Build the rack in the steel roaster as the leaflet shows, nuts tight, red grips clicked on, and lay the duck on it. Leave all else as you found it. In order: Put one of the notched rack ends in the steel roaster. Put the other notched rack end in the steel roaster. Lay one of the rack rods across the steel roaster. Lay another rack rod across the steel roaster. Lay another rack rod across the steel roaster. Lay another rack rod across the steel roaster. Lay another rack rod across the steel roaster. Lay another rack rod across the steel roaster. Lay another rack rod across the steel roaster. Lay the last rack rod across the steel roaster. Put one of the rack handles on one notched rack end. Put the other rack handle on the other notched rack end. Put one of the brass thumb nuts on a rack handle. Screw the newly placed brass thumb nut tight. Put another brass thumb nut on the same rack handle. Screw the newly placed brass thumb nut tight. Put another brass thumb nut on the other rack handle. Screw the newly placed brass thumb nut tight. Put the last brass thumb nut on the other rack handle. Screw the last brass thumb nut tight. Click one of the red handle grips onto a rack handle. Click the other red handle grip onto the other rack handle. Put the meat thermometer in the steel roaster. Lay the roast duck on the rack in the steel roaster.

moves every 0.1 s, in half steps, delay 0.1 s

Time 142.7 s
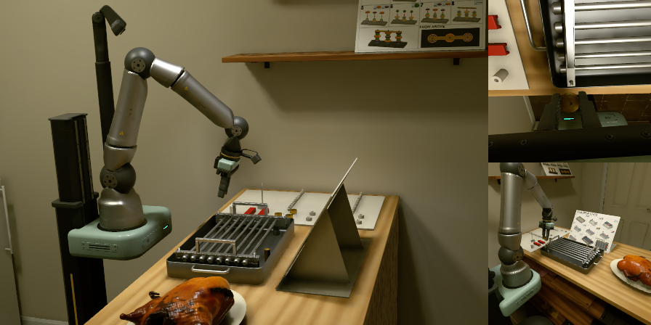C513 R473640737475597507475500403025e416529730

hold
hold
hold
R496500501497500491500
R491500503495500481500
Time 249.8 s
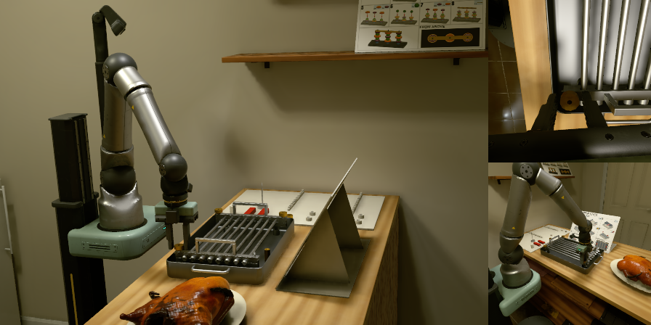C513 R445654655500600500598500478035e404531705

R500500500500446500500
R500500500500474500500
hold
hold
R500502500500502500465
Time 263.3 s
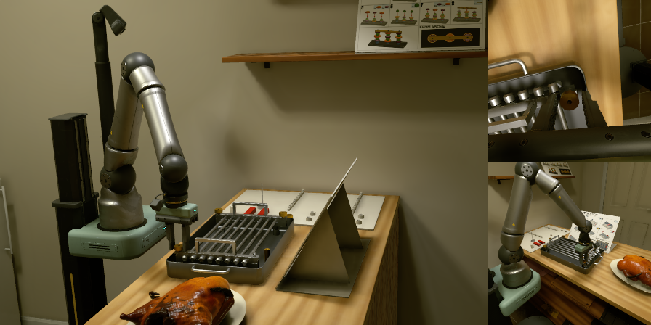C513 R445655655500600500405500533035e416532712

R500500500500396500500
R500500500500396500500
R500500500500394500500
R498500500500394500500
R500500500500394500500
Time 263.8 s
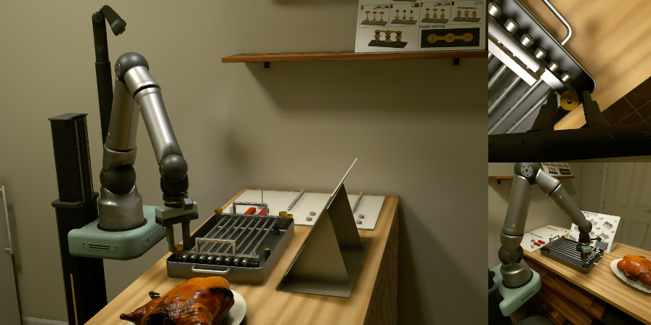C513 R445655655500600500423500436035e412531710

R500500500500394500500
R500500500500396500500
R500500500500396500500
R500500500500394500500
R500500500498394500500
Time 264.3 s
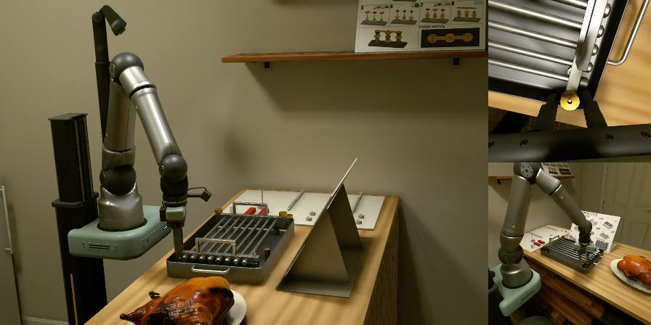C513 R445655655500600500513500401035e409531707

R500500500498394500500
R500500500500396500500
R500500500500396502500
R500500500500394500500
R500500500500394500500
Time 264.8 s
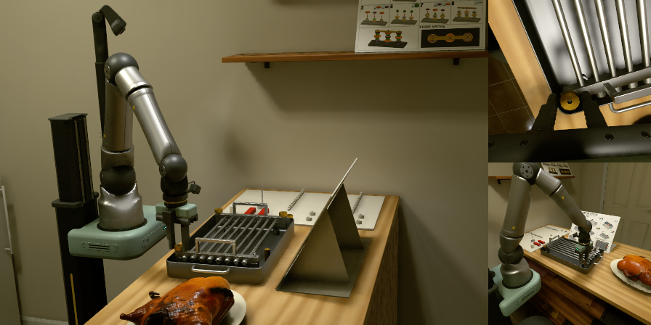C513 R445655655500600500591500459035e406531705

R500500500500402500500
R500500500500422500500
R500500500500446500500
R500500500500474500500
hold
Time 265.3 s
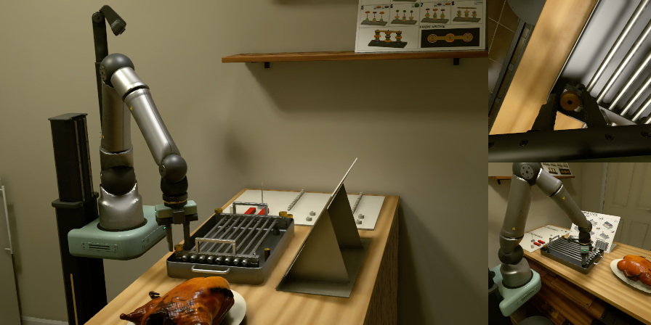C513 R445655655500600500595500530035e403532703

hold
R500500500500500500465
hold
R500502500
hold
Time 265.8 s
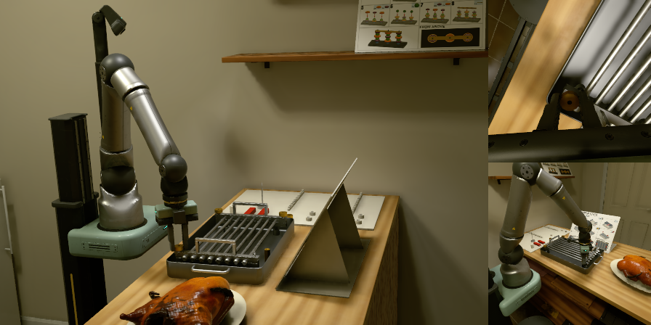C513 R445655655500600500595500532026e403532703

R500502500500510500500
R500502500500532500500
R500502500500556500500
R500502500500582500500
R500502500500598500500
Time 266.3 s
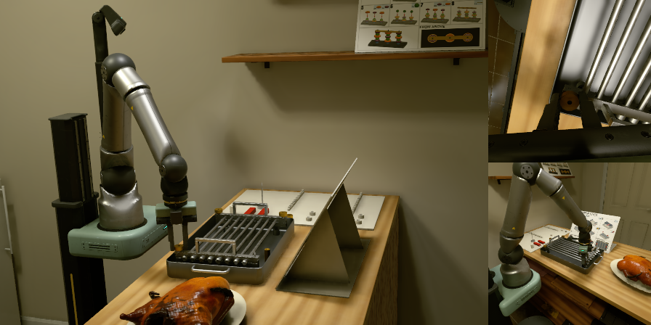C513 R445655655500600500600500501026e403532704

R500502500500602500500
R500502500500604500500
R498502500500606498500
R498502500500604498500
R498500500500604500500
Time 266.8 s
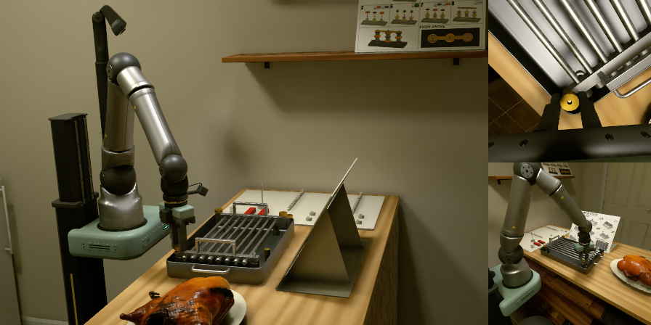C513 R445655655500600500556500417026e407531706

R498500500500604500500
R498500500500604500500
R498500500500602500500
R498500502500602500500
R498500502500602500500
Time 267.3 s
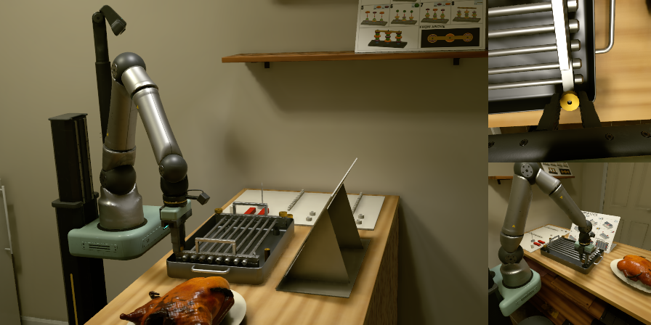C513 R445655655500600500462500408026e410531708

R498500502500602500500
R498500502502602500500
R498500502502604500500
R500500502502602500500
R500500502502602500500
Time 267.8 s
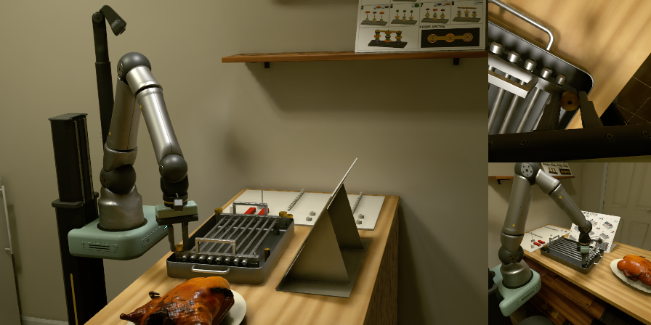C513 R445655655500600500402500481026e414532711

R500500502500604500500
R500500502500604500500
R500500502500602498500
R500500500500602498500
R500500500502594500500
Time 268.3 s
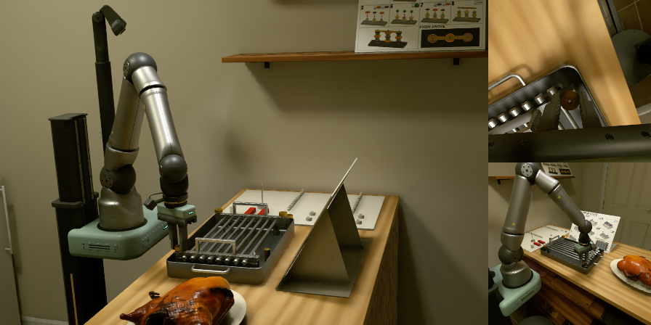C513 R445655655500600500430500572025e418532713

R500500500502578500500
R500500500500556500500
R498500500500530500500
hold
hold
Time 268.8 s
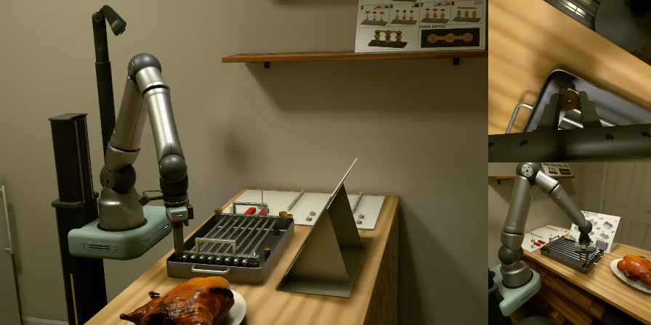C513 R445655655500600501475500597026e421533715

R500500500500514500500
R500500500500530500500
R500500500500544500500
R500500500500554500500
R500500500500558502500
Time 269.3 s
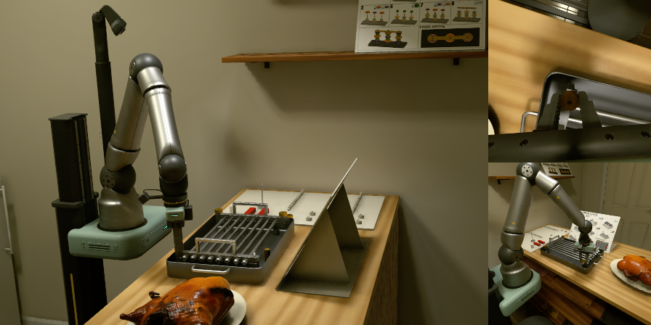C513 R445655655501600500500500600026e422533716

R500500500500558500500e507502505
R500500500500550500500
R498500500500538500500
R500500500500520500500
hold
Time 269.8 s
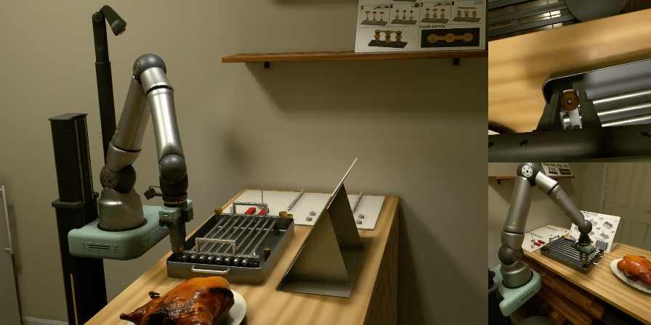C513 R444655655500600500542500591026e424534717

R500500500500502500500
hold
hold
R500500500500500500512
hold
hold
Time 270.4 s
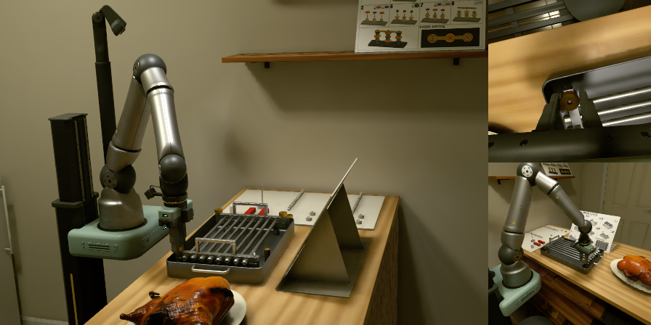C513 R444655655500600500543500590038e424534718

hold
R500496500
R502474500
R507450507500498500505
R527448533500488500500
R549458559500480500500
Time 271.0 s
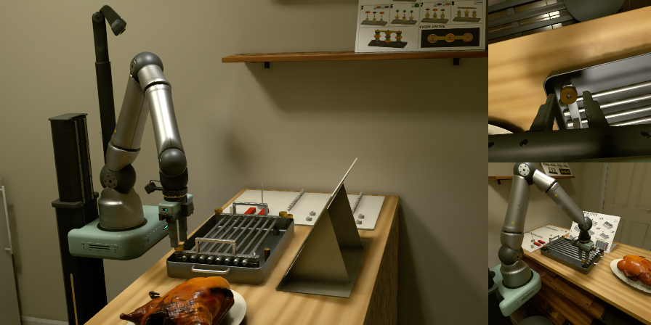C513 R445649656500600500543500590042e421532720

R561466575500476500500
R563468577500472500500
R565470577500472500500
R565472577500474500500
R564472579502474500500
